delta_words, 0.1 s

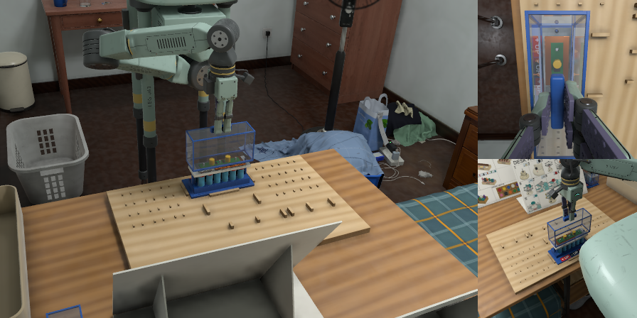R -21 615 1164, 0 100 -1, 38 -1 -92, 13. Base. Camera 833, 2 53 85, 100 -4 0

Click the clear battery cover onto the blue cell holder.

R down 4 tipaway 0 close 13 B500500500
